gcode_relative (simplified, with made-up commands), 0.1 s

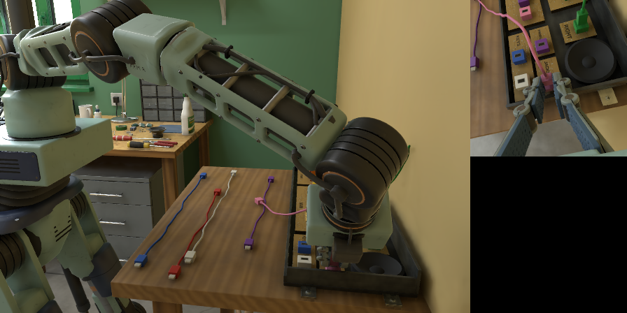R 626 -160 58, 1 66 -76, 100 1 1, 15. Base. Camera 567 -712 384, -17 94 -29, 98 17 -1

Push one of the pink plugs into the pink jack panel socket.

G91 G1 X-0.3 Y0.0 Z-3.1 A0.0 B0.0 C0.0 S0.0
